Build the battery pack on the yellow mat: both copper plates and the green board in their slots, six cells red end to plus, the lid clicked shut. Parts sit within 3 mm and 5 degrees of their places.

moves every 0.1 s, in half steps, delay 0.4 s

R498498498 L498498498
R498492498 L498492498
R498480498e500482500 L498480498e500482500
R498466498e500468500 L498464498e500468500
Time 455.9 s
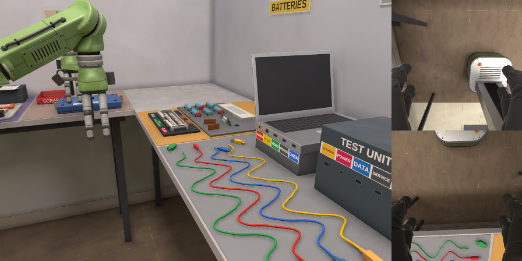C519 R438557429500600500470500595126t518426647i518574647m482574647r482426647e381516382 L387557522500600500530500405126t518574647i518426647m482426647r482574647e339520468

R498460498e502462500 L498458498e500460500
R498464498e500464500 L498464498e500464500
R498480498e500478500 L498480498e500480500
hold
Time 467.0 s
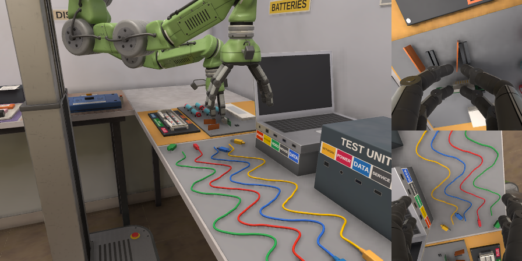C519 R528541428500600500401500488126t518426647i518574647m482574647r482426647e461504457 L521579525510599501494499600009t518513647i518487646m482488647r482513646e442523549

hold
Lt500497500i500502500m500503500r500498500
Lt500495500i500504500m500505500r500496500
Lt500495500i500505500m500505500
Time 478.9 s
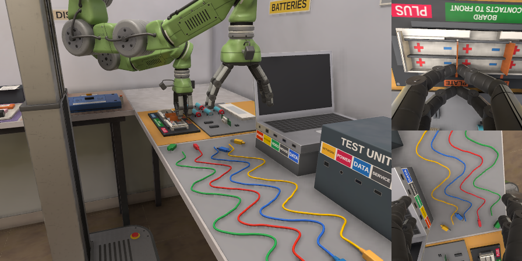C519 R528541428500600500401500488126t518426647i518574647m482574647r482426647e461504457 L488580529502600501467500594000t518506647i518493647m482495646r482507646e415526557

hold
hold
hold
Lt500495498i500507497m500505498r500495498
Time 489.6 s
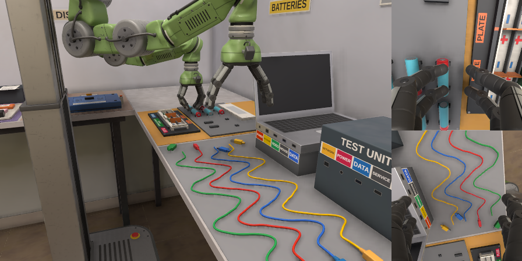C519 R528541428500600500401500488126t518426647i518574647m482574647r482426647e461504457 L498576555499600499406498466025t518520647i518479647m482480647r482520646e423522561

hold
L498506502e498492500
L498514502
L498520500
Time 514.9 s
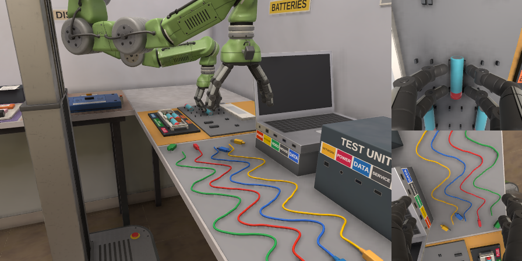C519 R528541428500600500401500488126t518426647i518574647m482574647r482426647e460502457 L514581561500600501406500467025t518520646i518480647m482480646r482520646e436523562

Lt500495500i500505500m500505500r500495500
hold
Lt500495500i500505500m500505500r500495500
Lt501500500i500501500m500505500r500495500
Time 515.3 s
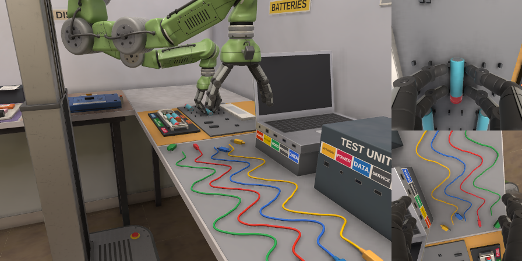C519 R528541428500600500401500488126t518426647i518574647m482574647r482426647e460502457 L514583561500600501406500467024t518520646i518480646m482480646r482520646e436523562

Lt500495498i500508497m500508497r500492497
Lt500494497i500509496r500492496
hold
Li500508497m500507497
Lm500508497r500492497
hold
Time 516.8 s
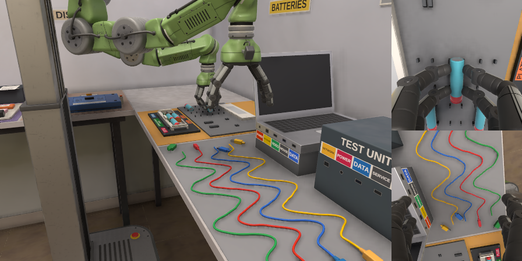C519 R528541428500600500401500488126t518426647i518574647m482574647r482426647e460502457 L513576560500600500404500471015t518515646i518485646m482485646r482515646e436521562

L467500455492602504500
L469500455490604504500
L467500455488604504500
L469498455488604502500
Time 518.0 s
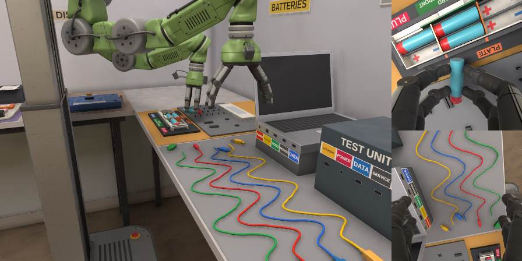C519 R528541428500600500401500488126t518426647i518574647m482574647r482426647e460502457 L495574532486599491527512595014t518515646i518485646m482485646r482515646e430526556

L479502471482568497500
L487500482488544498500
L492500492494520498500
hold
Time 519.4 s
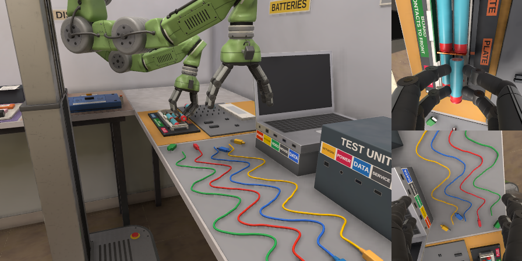C519 R528541428500600500401500488126t518426647i518574647m482574647r482426647e460502457 L487576520479597487592524530014t518515646i518485646m482485646r482515646e428528553

L498510500510500504500
L498508498
L498504500t500495498i500508497m500508497r500492497
L498502502t500498499i500503499m500503499r500497499
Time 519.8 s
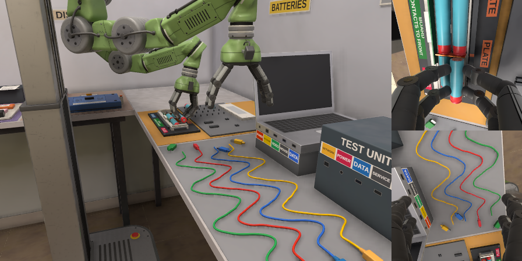C519 R528541428500600500401500488126t518426647i518574647m482574647r482426647e460502457 L486577520479597488592524530014t518515646i518485646m482485646r482515646e428528553

Lt500501500i500499500m500499500r500501500
Lt500501500m500499500r500501500
Lt500502500i500498500m500498500r500502500
Lt500502500i500498500m500498500r500502500
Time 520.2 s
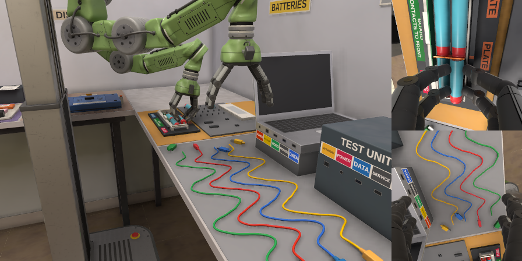C519 R528541428500600500401500488126t518426647i518574647m482574647r482426647e460502457 L486579520477597492592525531015t518515646i518485646m482485646r482515646e429528552

Lt500503500m500497500
Li500498500r500502500
Lt500502500i500498500m500498500r500502500
hold
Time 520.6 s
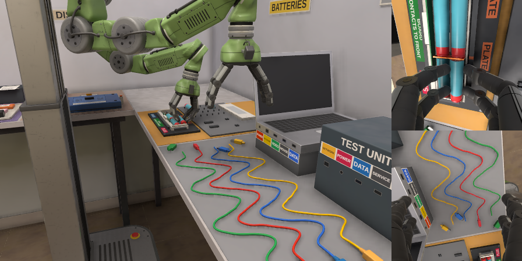C519 R528541428500600500401500488126t518426647i518574647m482574647r482426647e460502457 L487579520477597492592524531018t518517646i518483646m482483646r482517646e429528552

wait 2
L498492500
L498484502
L498474506
L498470516498500498500
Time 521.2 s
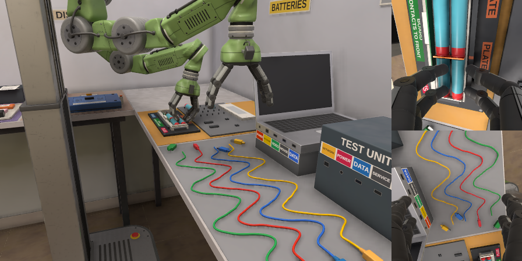C519 R528541428500600500401500488126t518426647i518574647m482574647r482426647e460502457 L487579520477597492592524531024t518520646i518480646m482480646r482520646e429528552

L501478544494498492500
L504490576488498486500
L507496606485496482500
L510498626483496477500
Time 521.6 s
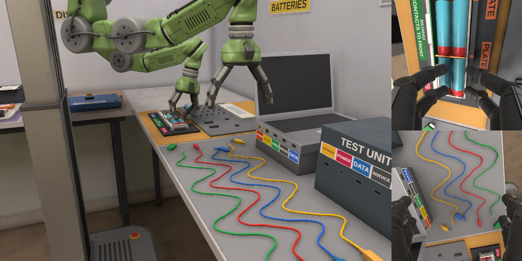C519 R528541428500600500401500488126t518426647i518574647m482574647r482426647e460502457 L487575521477597492592524531025t518520646i518480646m482480646r482520646e429525553

L510500632481496475500
L510500630481496475500
L510504626481496475500
L510506618483496477500
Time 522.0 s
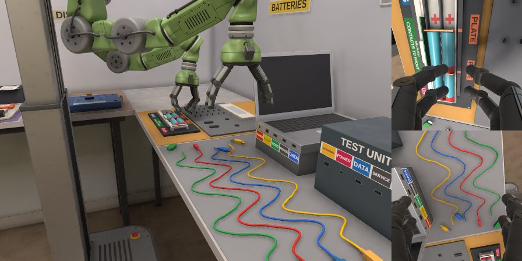C519 R528541428500600500401500488126t518426647i518574647m482574647r482426647e460502457 L489573539489598482593517532025t518520646i518480646m482480646r482520646e420531561

L507506590488498484500
L504508558494498490500
L501504526498500494500
L500500506500500498500
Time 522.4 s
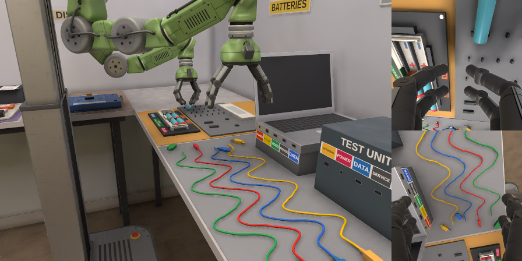C519 R528541428500600500401500488126t518426647i518574647m482574647r482426647e460502457 L492574566507594466594505533025t518520646i518480646m482480646r482520646e416535567

hold
hold
hold
hold
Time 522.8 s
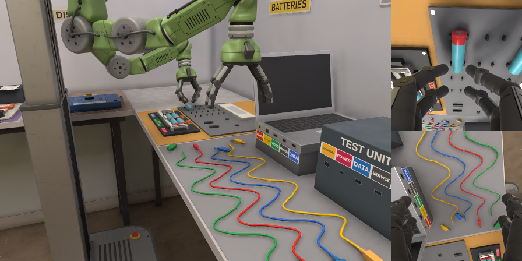C519 R528541428500600500401500488126t518426647i518574647m482574647r482426647e460502457 L493575577514591462594500533025t518520646i518480646m482480646r482520646e417536569

L498508500
L498516498
L498520498
L498522498
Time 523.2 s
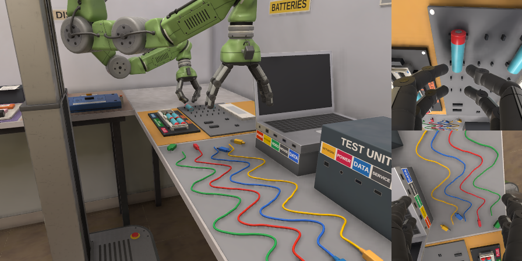C519 R528541428500600500401500488126t518426647i518574647m482574647r482426647e460502457 L494575576514592462594500533025t518520646i518480646m482480646r482520646e417535569

L498518500
L498512500
L498506500
hold
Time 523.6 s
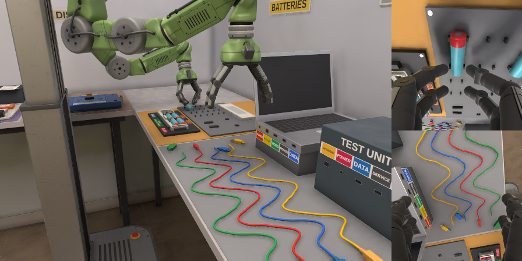C519 R528541428500600500401500488126t518426647i518574647m482574647r482426647e460502457 L494578576514592462594500533025t518520646i518480646m482480646r482520646e416537569

hold
Lt500498500i500502500m500502500r500498500
Lt500496500i500504500m500504500r500496500
L498500502t500496500i500504500
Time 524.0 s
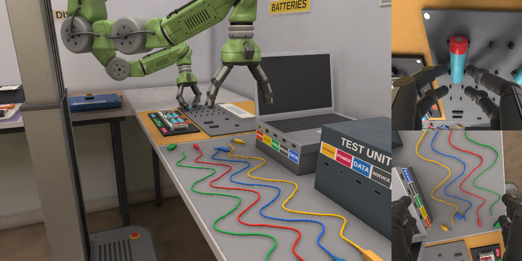C519 R528541428500600500401500488126t518426647i518574647m482574647r482426647e460502457 L494581576514592462594500533025t518520646i518480646m482480646r482520646e416537569

Lt500496500i500504500m500504500r500496500
Lt500496500i500504500m500504500r500496500
Lt500501500i500499500m500504500r500496500
Lt500501500i500499500m500504500r500496500
Lm500504501r500496501
Lm500504500r500496500
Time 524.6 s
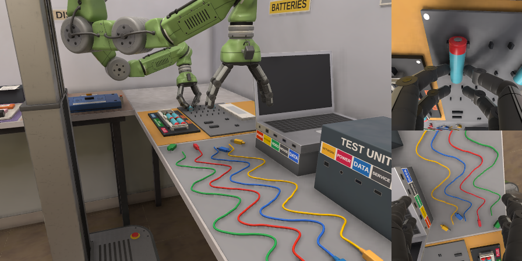C519 R528541428500600500401500488126t518426647i518574647m482574647r482426647e460502457 L494581576514592462594500533017t518516647i518483647m482484646r482516646e416537569

Lm500505500r500495500
Lm500506500r500494500
Lm500505500r500495500
Lt500496499i500506498m500505498r500496498
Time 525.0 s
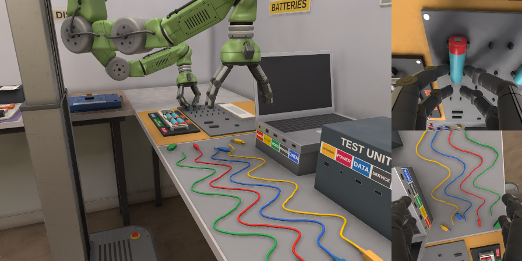C519 R528541428500600500401500488126t518426647i518574647m482574647r482426647e460502457 L494581576514592462594500533019t518517647i518482647m482488647r482511647e416537569

Lt500489496i500515494m500513493r500487493
Lt500484493i500523490m500521488r500479488
Lt500486494i500520492m500518490r500481490
Lm500518490
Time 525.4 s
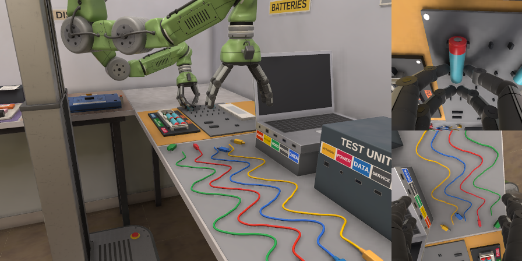C519 R528541428500600500401500488126t518426647i518574647m482574647r482426647e460502457 L494581576514592462594500533019t518517647i518482647m482493647r482507647e416537569

Lt500486494i500520492
Lm500519489r500481489
Li500521491
Lt500485494r500480489
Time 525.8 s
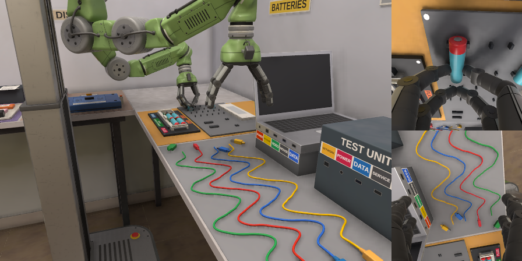C519 R528541428500600500401500488126t518426647i518574647m482574647r482426647e460502457 L494581576514592462594500533013t518514646i518485646m482495646r482505646e416537569

L498498500m500520489
L498488500i500522490
L498476500
L496464500500498502500
L494458498500490506500
L488468492504468516500
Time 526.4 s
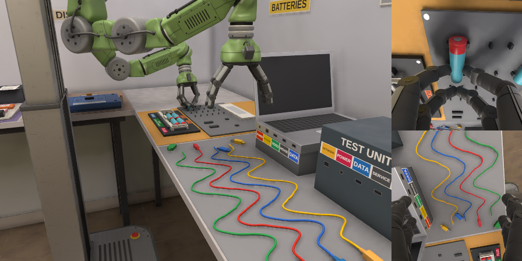C519 R528541428500600500401500488126t518426647i518574647m482574647r482426647e460502457 L494581576514592462594500533013t518514646i518485646m482495646r482505646e416537569

L480484487507446526500
L475494481513424534500
L471498477517408539500
L469498477519402537500
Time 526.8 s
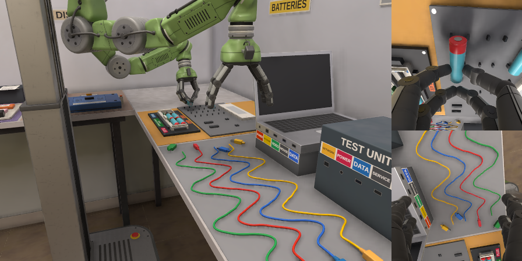C519 R528541428500600500401500488126t518426647i518574647m482574647r482426647e460502457 L493573576513592463592503540013t518514646i518485646m482495646r482505646e416534568

L469498479521398531500
L469500479523396525500
L469500477525398521500e484482492
L467500477528398517500
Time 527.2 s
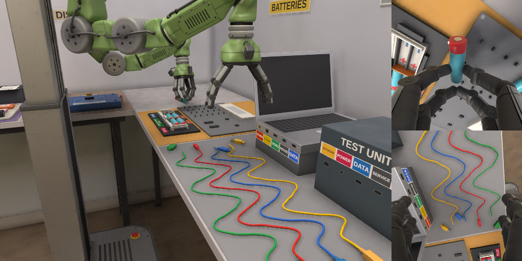C519 R528541428500600500401500488126t518426647i518574647m482574647r482426647e460502457 L487572572505598480551515585013t518514646i518485646m482495646r482505646e412530565

L469498479532398511500
L469500479534398505500
L469500477536398499500
L467500477538398493500
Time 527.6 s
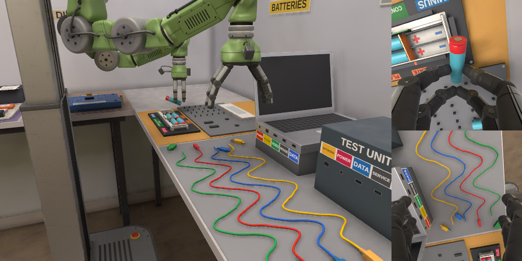C519 R528541428500600500401500488126t518426647i518574647m482574647r482426647e460502457 L481572568496600500476499597013t518514646i518485646m482495646r482505646e408525563

L469500477540402489500e504476494
L469500479540406485500
L473502481541414483500e512490492
L478504487530436485500e512502492
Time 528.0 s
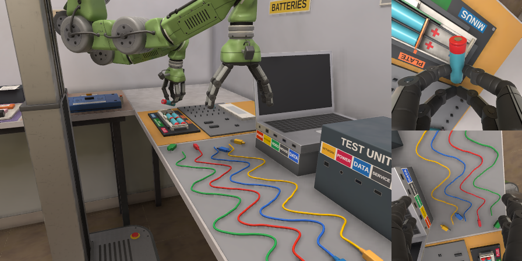C519 R528541428500600500401500488126t518426647i518574647m482574647r482426647e460502457 L474572563486597520416478550013t518514646i518485646m482495646r482505646e406517562

Re500502500 L486502492520458489500e508496494
L492500496510478494500
hold
hold
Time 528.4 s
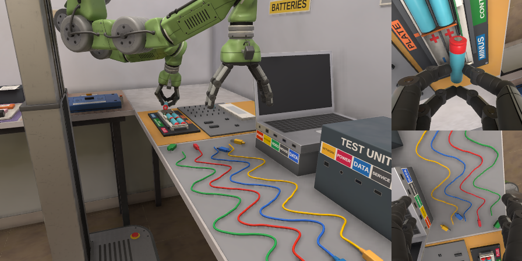C519 R528541428500600500401500488126t518426647i518574647m482574647r482426647e460502457 L467572559478590537403484481013t518514646i518485646m482495646r482505646e408515560

hold
L496502502498500498500
L496504502496498498500
L496506502
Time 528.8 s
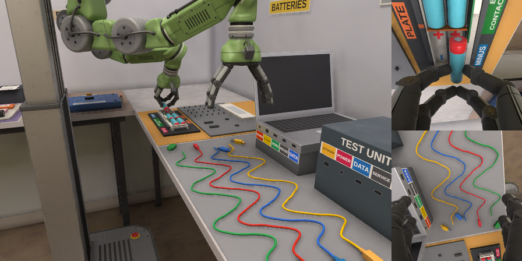C519 R528541428500600500401500488126t518426647i518574647m482574647r482426647e460502457 L466573559476588540406489467013t518514646i518485646m482495646r482505646e409514560

L498508502
L500506498
L500506496
L498510498494500498500
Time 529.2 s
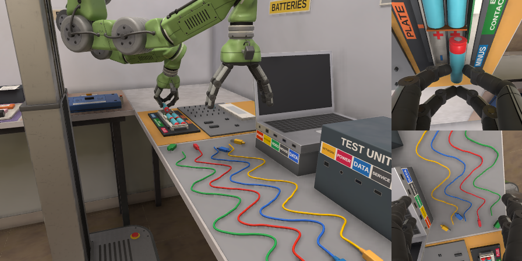C519 R528541428500600500401500488126t518426647i518574647m482574647r482426647e460502457 L466573559476589538406490466013t518514646i518485646m482495646r482505646e408515560

L496514502488500496500
L496514504
L498512504t500488495i500516493m500516492r500484492
Lt500496499i500506499m500506498r500494498
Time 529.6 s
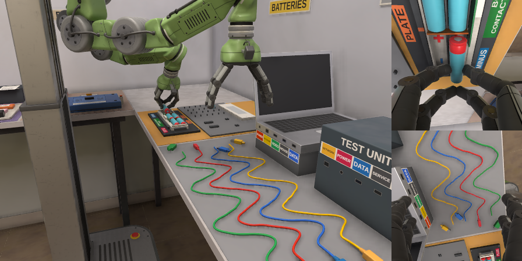C519 R528541428500600500401500488126t518426647i518574647m482574647r482426647e460502457 L466575558476590538406489467013t518514646i518485646m482495646r482505646e408516560

Lt500501500i500499500m500499500r500501500
Lt500501500m500499500r500501500
Lt500502499i500498499m500498499r500502499
Lt500502499i500498499m500498499r500502499
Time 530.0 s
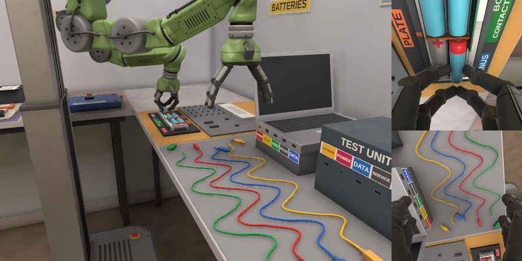C519 R528541428500600500401500488126t518426647i518574647m482574647r482426647e460502457 L466578558478592534406489467013t518514646i518485646m482495646r482505646e407518561

Lt500506500i500494500m500492500r500508500
Lt500504501m500488501r500512501
Lt500502501i500498501
hold
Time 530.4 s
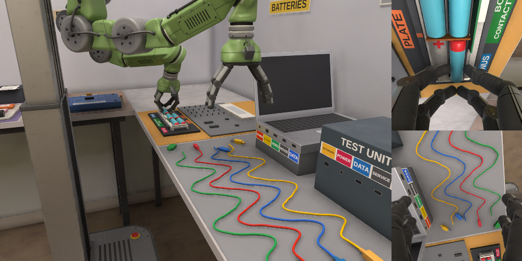C519 R528541428500600500401500488126t518426647i518574647m482574647r482426647e460502457 L466578558478592534406489467017t518516646i518484646m482492646r482508646e407518561

Lm500497500r500503500
hold
hold
L496492500
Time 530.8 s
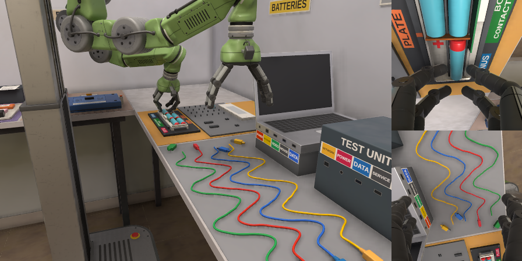C519 R528541428500600500401500488126t518426647i518574647m482574647r482426647e460502457 L466578558478592534406489467026t518521647i518479646m482482647r482518646e407518561

L498486502
L502478504
L508474508
L527480523500500498500
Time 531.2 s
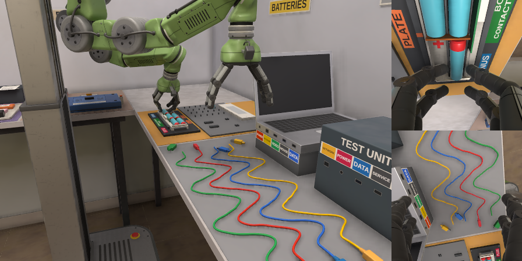C519 R528541428500600500401500488126t518426647i518574647m482574647r482426647e460502457 L466578558478592534406489467025t518520647i518480647m482480646r482520646e407518561

L549490541502500496500e534516495
L568496556502500496500e550518495
Re502500500 L580498566502500494500e562512500
Re500496500 L588496571504500494500e570510504
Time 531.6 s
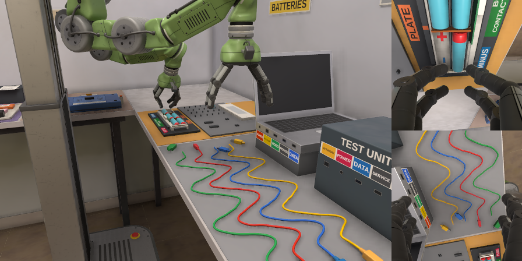C519 R528541428500600500401500488126t518426647i518574647m482574647r482426647e460502457 L469573561478592533406490467025t518520647i518480647m482480646r482520646e409516561

L588498571504500494500
L586498571504500492500
L586498571504502492500
L584502569504502492500
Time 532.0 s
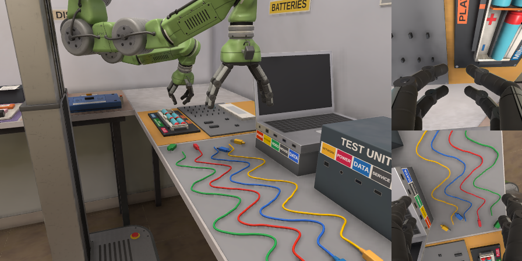C519 R528541428500600500401500488126t518426647i518574647m482574647r482426647e460503457 L487573574480592535406493466025t518520647i518480647m482480646r482520646e422519560

L578506562502502492500
L559506546502502494500
L535506529
L514504514502500496500
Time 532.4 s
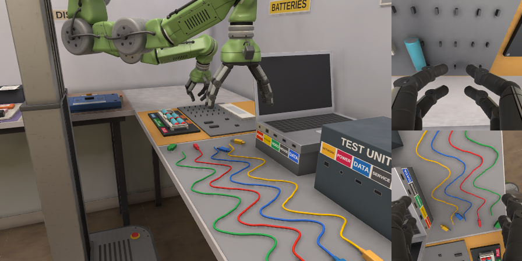C519 R528541428500600500401500488126t518426647i518574647m482574647r482426647e460502457 L506573589483591537406497466025t518520647i518480647m482480646r482520646e439519564

L502500504
hold
hold
hold
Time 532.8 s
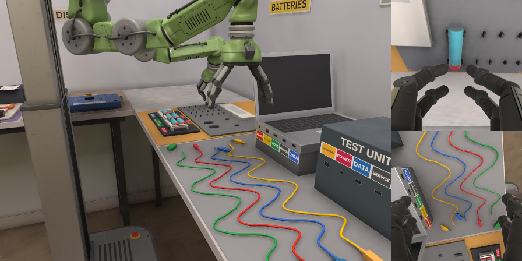C519 R528541428500600500401500488126t518426647i518574647m482574647r482426647e460502457 L515575596485591538406499466025t518520647i518480647m482480646r482520646e447518566

hold
L498500500
L498500500
hold
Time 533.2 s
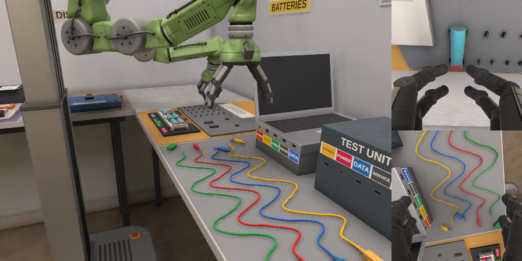C519 R528541428500600500401500488126t518426647i518574647m482574647r482426647e460502457 L515575596486591538406500466025t518520647i518480647m482480646r482520646e447518566

hold
L498506498500502500500
L498516498
L498520498
L498522500
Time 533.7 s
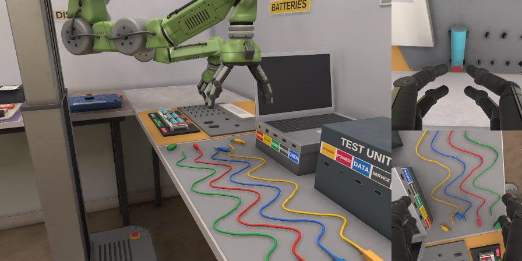C519 R528541428500600500401500488126t518426647i518574647m482574647r482426647e460502457 L516575596486591538406500466025t518520647i518480647m482480646r482520646e447518566

L498518500
L498512500
hold
hold
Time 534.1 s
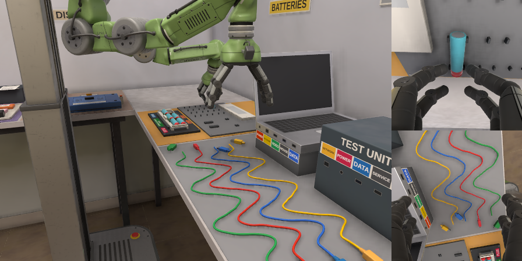C519 R528541428500600500401500488126t518426647i518574647m482574647r482426647e460502457 L516579596486591539406500467025t518520647i518480647m482480646r482520646e447519566

Lt500496500i500503500m500503500r500498500
L498500502t500494500i500505500m500505500r500495500
Lt500494500i500505500
Lt500494500i500506500m500505500r500495500
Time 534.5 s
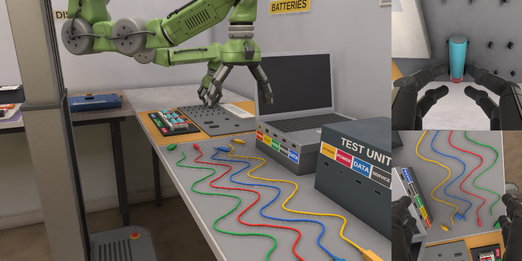C519 R528541428500600500401500488126t518426647i518574647m482574647r482426647e460502457 L516581596486591539406500467025t518520647i518480647m482480646r482520646e447520566

Lt500499499i500501499m500505500r500495500
Lm500505500r500495500
Li500500499m500505500r500495500
Lm500505500r500495500
